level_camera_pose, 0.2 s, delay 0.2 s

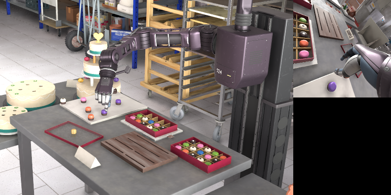R -133 760 1795, 0 100 0, -14 0 -99, 18, tips 12 18 105, 13 61 105, 5 36 62, -9 34 55, -18 33 50. Base. Camera 828, 1 37 93, 100 -3 0
R467690699500600500486500401018t500500500i500500500m500500500r500500500l500500500 B500500500

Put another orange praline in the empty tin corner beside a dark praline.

R452691699499600500482500402018t500501500l500500499
